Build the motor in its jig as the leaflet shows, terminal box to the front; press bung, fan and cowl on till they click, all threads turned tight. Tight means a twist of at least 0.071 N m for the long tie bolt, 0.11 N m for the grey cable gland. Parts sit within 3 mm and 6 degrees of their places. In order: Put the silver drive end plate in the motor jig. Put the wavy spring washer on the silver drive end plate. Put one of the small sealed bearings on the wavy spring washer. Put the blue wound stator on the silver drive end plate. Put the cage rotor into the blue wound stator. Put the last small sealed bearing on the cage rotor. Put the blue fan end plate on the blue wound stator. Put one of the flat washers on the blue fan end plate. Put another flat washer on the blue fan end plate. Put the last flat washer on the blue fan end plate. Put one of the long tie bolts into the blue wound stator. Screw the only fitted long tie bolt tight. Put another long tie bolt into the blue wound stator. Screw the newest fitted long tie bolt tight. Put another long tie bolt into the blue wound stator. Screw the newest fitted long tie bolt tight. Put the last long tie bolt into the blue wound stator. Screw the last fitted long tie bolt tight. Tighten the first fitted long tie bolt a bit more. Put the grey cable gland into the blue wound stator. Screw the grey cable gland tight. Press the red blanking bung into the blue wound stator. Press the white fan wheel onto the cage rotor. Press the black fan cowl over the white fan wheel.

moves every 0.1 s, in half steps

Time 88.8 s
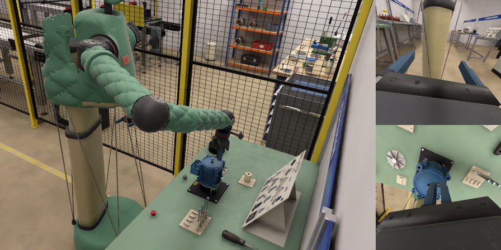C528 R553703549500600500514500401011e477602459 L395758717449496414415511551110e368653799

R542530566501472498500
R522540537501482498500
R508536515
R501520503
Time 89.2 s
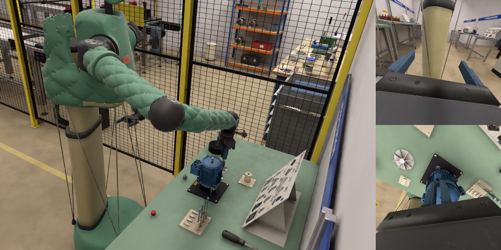C528 R559710559500600500528500404011e487607467 L395758717449496414415511551110e367653799

hold
hold
hold
R498506499502498501500
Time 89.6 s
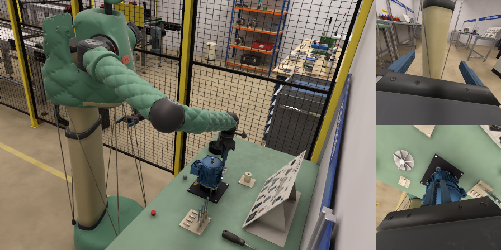C528 R559711559500600500528500404011e487608467 L395758717449496414414511551110e367653799

R499512497e510504509
R499514497
R499510497500500500500
R496508499
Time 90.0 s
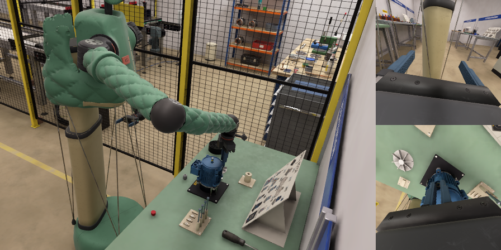C528 R560714559500600500529501404011e488608468 L395758717449496414414511551110e367653799

hold
hold
R496500499500500500504
R496498499
R496498499500498500500
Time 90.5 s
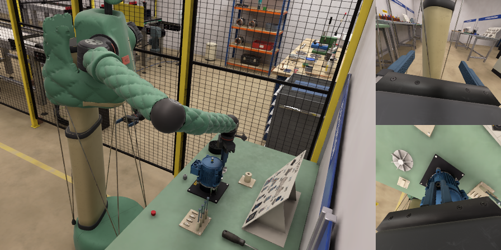C528 R560714559500600500529500404015e488608468 L395758717449496414414511551110e367653799

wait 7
R499500497
hold
hold
hold
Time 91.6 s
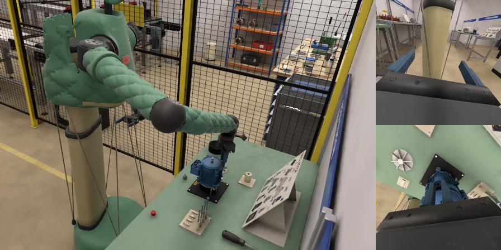C528 R560714559500600500530500405015e488608468 L395758717449496414415511551110e367653799

R497476497
R492450491500504500500
R479432468500512500500
R462436441500522500500
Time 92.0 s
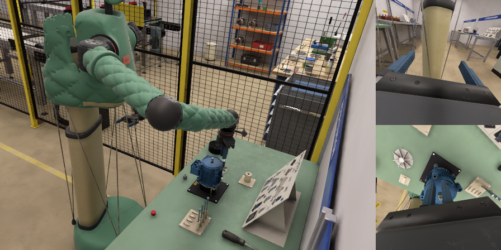C528 R557704554500600500524500403015e484605464 L396758717449496414415511551110e367653799

R447466418500532500500
R437508404500536500503e419498444
R434538399500538500500e416508448
R438550400500538500500e418516454
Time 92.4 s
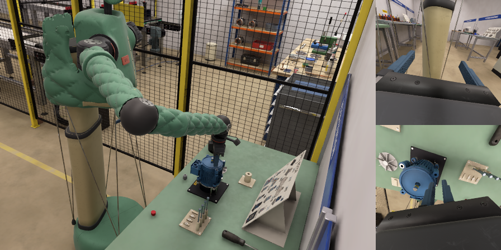C528 R545707535500600500498500400018e467603452 L395758717449497414414511551110e367653799

R438562406500536500500e419522459
R442564407500534500500e423518465
R444566414500534500500e431518471
R444570414500534500500e438520478
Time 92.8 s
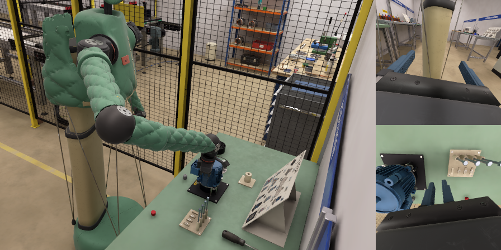C528 R533721516500600500473500404018e450607444 L395758717449497414414511551110e367653799

R444578419500532500500e445522482
R453578426498528499500
R462574441498522499500
R471568459500516500500
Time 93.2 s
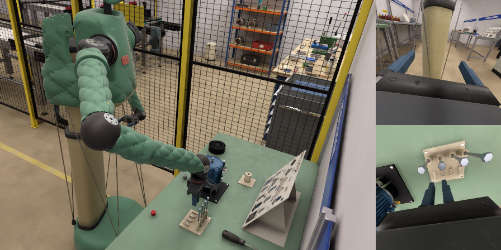C528 R523738501500600500455500411018e439611441 L395758717449497414414511551110e367653799

R484554478501508498500
R492540491
R495520496498502499500
R496504501
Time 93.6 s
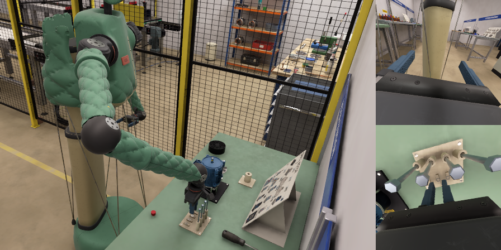C528 R522745499500600500452500412018e439615441 L395758717449497414415511551110e368653799

R497498501500500500500
hold
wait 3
R499496502
hold
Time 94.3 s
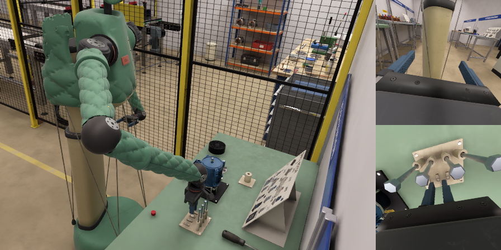C528 R522746499500600500452500412018e439615441 L395758717449497414415511551110e367653799

R499496502
hold
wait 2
R497516501
R495534503
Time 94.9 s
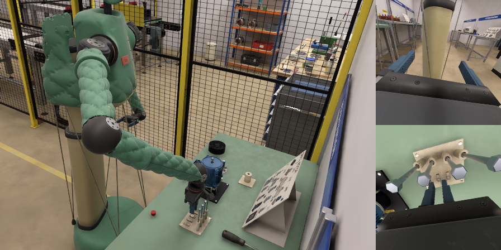C528 R522747499500600500452500412018e440616442 L395758717449497414415511551110e367653799

R495538503e520514509
R497530501
R500516500
R498504499500500500490
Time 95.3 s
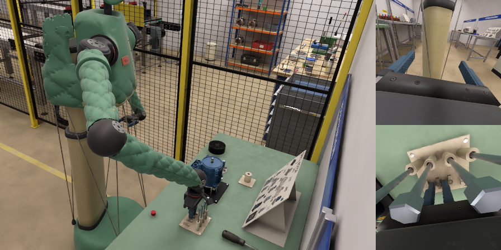C528 R522754500500600500452500412018e443618443 L395758717449497414415511551110e368653799

hold
hold
hold
hold
hold
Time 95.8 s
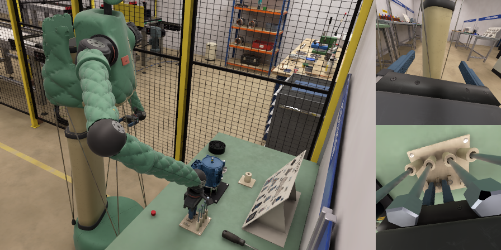C528 R522754500500600500452500412017e443618443 L395758717449497414415511551110e367653799

hold
hold
hold
R497474501
R497446503
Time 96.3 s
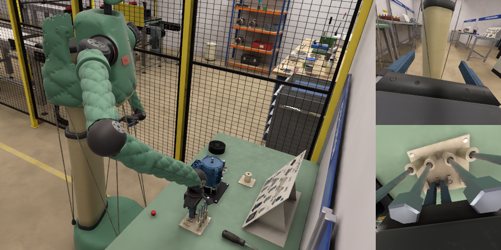C528 R522752500500600500452500412011e442618443 L395758717449497414415511551110e367653799

R499416508500502500500
R505396518500504500500
R508386532500510500500e485460489
R510388545500514500500e499466496
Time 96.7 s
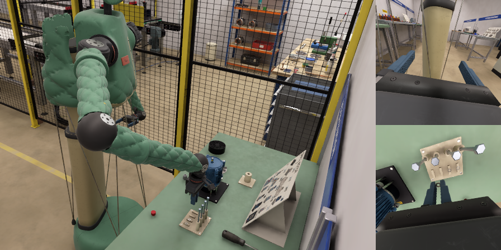C528 R523732503500600500449500414011e437610440 L395758717449497414414511551110e367653799

R516396562500520500500e516470501
R520404576500524500500
R523416592500528500500
R524430600500532500500
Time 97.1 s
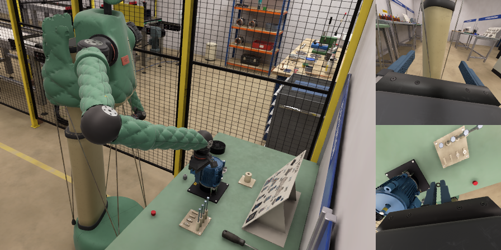C528 R527712518501600500435500424011e442605441 L395758717449497414414511551110e368653799

R526444609502536501500
R527456612502536501500e590504540
R529464619500536500500e600506547
R531472619500538500500e604508555
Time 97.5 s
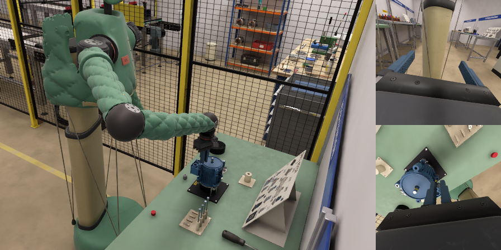C528 R533702542501600500418501443011e459606448 L395758717449497414415511551110e368653799

R528486616500538500500
R526500609500536500500
R520524588500530500500
R514542561502520501500
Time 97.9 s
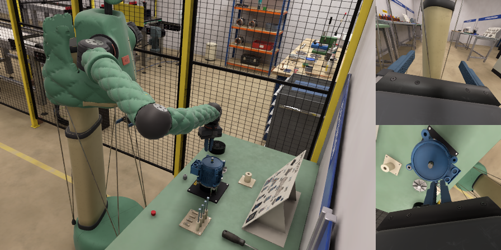C528 R539703565500600499406500466011e478611461 L395758717449496414415511551110e368653799

R508546534503512499500
R500538513
R497520501
hold
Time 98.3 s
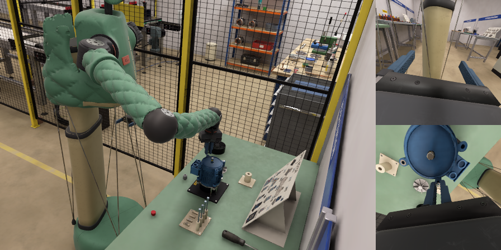C528 R540711570500600500404500471011e482617465 L395758717449497414415511551110e367653799

hold
hold
hold
hold
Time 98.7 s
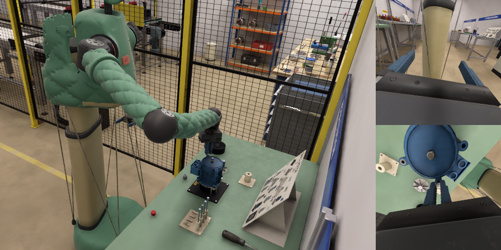C528 R540711570500600500404500471011e482617465 L395758717449496414414511551110e367653799

R497498495
hold
hold
hold
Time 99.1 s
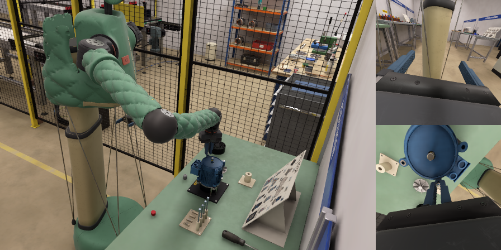C528 R540711569500600500404500471011e482617464 L395758717449496414415511551110e367653799

R496504499
R496510501498502499500e510500508
R498512499
R498510499500500500500
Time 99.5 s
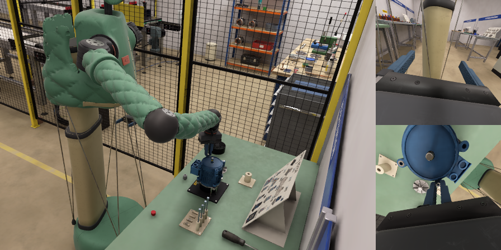C528 R540714570500600499404500472011e483617465 L395758717449496414415511551110e367653799

R496506499
hold
hold
R498500499500500500504
R498498499
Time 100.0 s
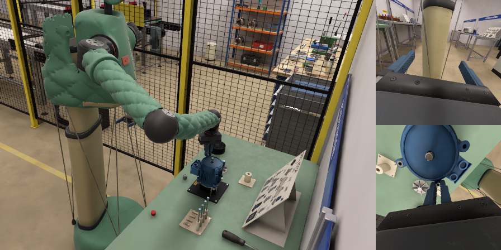C528 R540714570500600500404500471015e483617465 L395758717449496414415511551110e367653799

hold
hold
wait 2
R497472497500498500500
R495446488500496500500
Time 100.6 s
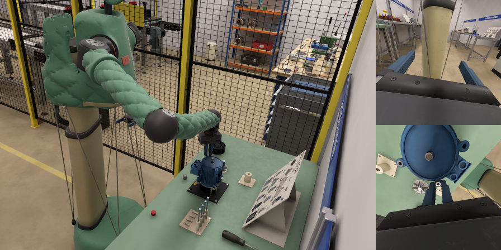C528 R540713570500600499404500471015e483617465 L395758717449496414415511551110e367653799

R486430458500488500500
R475440421500478500500
R468470393502470501500e415466437
R464508377502466501503e408478441
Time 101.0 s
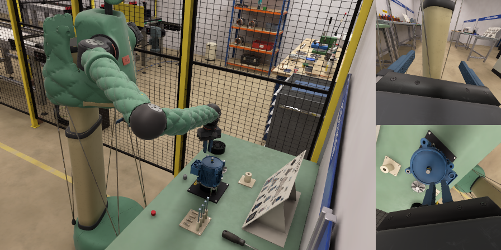C528 R536701556500600500410500457015e470609454 L395758717449496414415511551110e367653799

R464538377500464500500e410490448
R467550382500466500500e414498455
R466558384500466500500e419500463
R467560386500466500500
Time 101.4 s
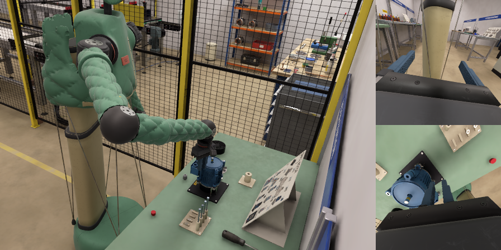C528 R529711530500600501423501436018e451607444 L395758717449497414414511551110e367653799

R466566386498466499500
R466570390498468499500
R467576395500470500500
R471578402500472500500
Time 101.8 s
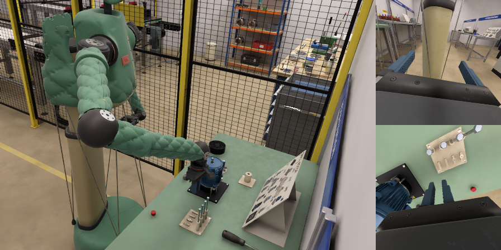C528 R522727507500600500441500420018e436609439 L395758717449497414414511551110e367653799

R477576421500478500500e484510497
R481574441498482499500
R492556468498490499500
R492544485
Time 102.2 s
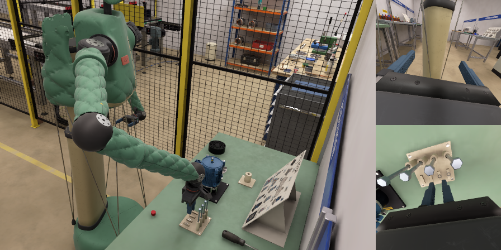C528 R519742494500600500452500412018e434612439 L395758717449497414415511551110e368653799

R497522497
hold
R498496499
R498496499
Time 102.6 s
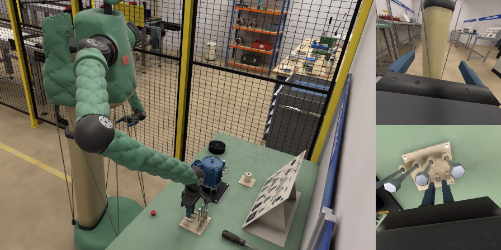C528 R519746493500600500452500412018e435613440 L395758717449497414415511551110e368653799

hold
R500496500500498500500
R497508501
R497526503
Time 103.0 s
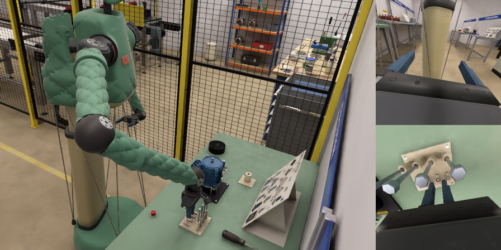C528 R518747493500600500452500412018e435613440 L395758717449497414415511551110e368653799

R495536503
R497534501
R497522501
R497508501
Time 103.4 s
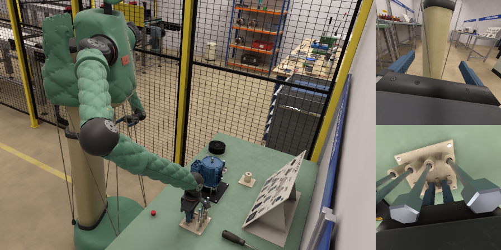C528 R518753493500600500452500412018e438617441 L395758717449497414415511551110e368653799

R497500501501500498491
hold
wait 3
R498498499500500500497
hold
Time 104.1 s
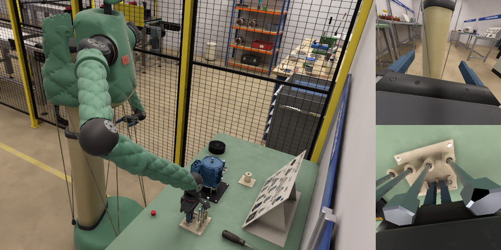C528 R518754493500600500452500412011e437617441 L395758717449497414414511551110e368653799

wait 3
R499496502
R499496504
hold
hold
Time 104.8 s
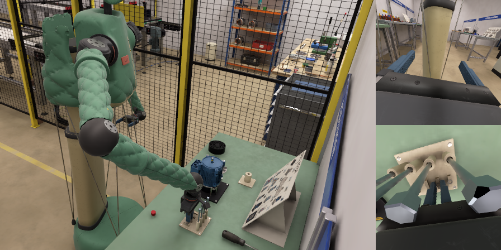C528 R518753494500600500452500412011e438617441 L395758717449497414415511551110e368653799

hold
R499474502
R499446502e490476492
R504416508500504500500e481462488
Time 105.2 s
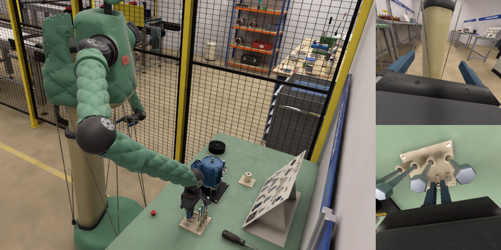C528 R519746494500600500452500412011e436614440 L395758717449497414415511551110e368653799

R509396518500508500500e482464490
R521392534500516500500e494468494
R534398551500524500500
R546416572499534502500
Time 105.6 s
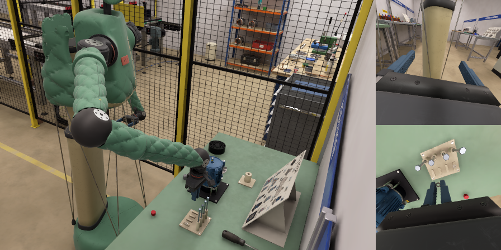C528 R524725502501600500440501420011e434607439 L395758717449497414414511551110e367653799

R555432583499542502500
R562438594500546500500
R561442591500544500500e584498532
R558446593500544500500e586496534
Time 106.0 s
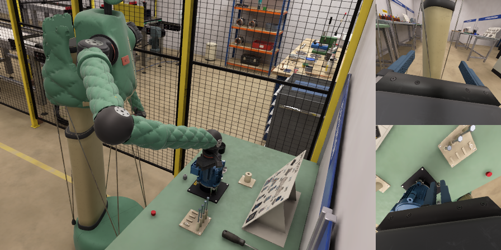C528 R537713521500600500418500443011e449607443 L396758717449496414415510551110e368653799

R557454590501544498500e584500538
R551470582501540498500e579508540
R545486569501534498500e571512540
R529508547500522500500
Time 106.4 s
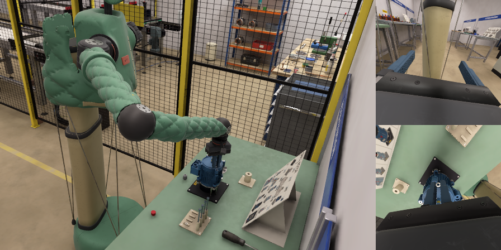C528 R548708537501600500405501468011e464608451 L395758717449496414415511551110e367653799

R515522524500512500500
R504518508
R498504499
hold
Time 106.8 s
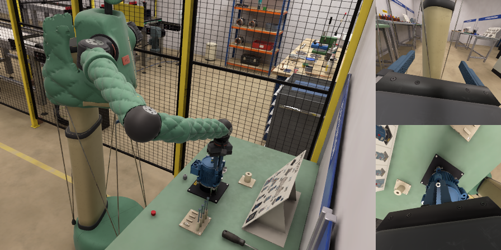C528 R549711539500600499404500471011e468610454 L395758717449496414415511551110e367653799

hold
hold
hold
hold
R497498497
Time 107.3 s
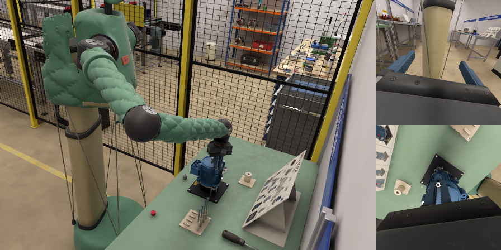C528 R549711539501600500404500471011e468610454 L395758717449496414414511551110e367653799

hold
R497498497
hold
hold
R498506499500502500500
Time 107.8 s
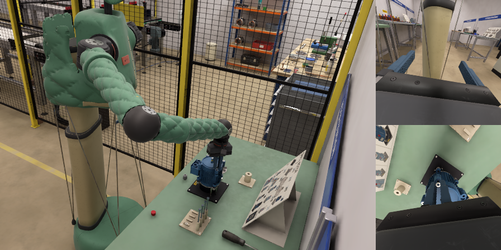C528 R549711539501600500404500471011e468610454 L395758717449496414415511551110e367653799

R498512499
R498514499
R499512497
hold
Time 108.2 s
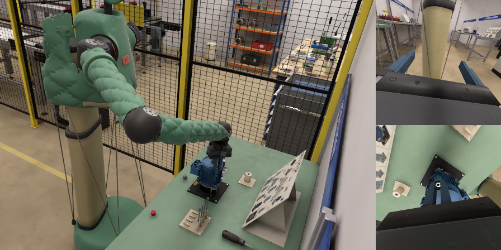C528 R549714539500600499404500471011e469612454 L395758717449496414415511551110e367653799

hold
R498500499502500501504
hold
R499498497
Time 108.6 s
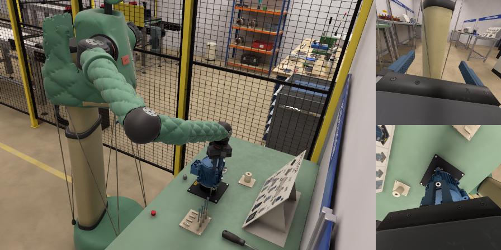C528 R549714539500600500404500472015e468612454 L395758717449496414415511551110e367653799

hold
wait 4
R495474496501498498500
R489454488501494498500
R470452457500482500500
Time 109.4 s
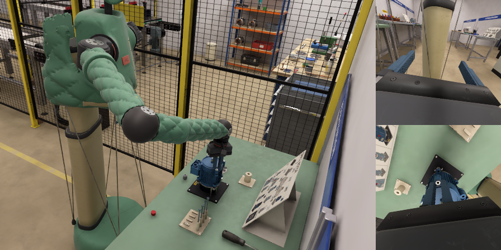C528 R549709538501600500405501470015e466610452 L395758717449496414415511551110e368653799

R448470426500468500503e435472462
R435498403500460500500
R433526401500458500500
R433546401500458500500
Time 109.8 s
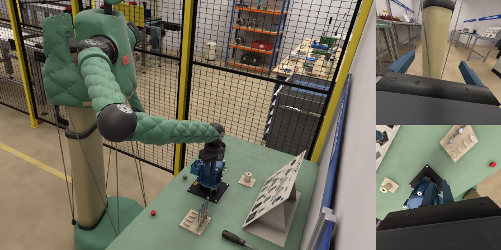C528 R537709520501600500416501446018e449606443 L395758717449497414415511551110e367653799

R437556402500458500500
R439564404499460502500e432500478
R440566411499462502500e442500483
R444574419498464499500e451508488
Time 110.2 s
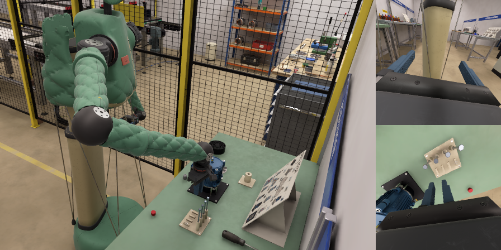C528 R524722500500600501436501423018e433606438 L395758717449497414414511551110e367653799

R449580429498468499500e466514493
R461582445500476500500e487520500
R474576462500484500500e503520503
R485562481
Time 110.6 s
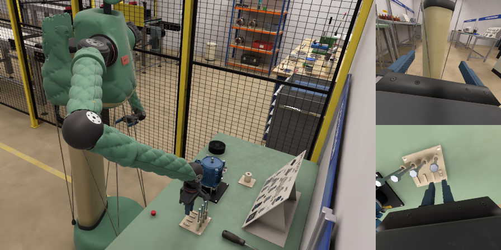C528 R516739488500600501451500413018e428609437 L395758717449497414414511551110e368653799

R494544492498496499500
R496520501
hold
R497496501
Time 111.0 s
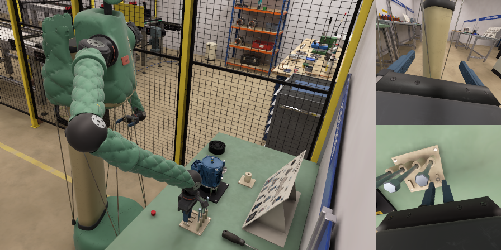C528 R515746487500600500452500412018e430612438 L395758717449497414415511551110e368653799

hold
hold
hold
R501498503
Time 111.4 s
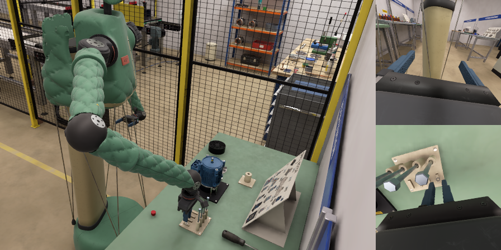C528 R515746487500600500452500412018e430612438 L395758717449497414415511551110e368653799

hold
R499496504
hold
hold
hold
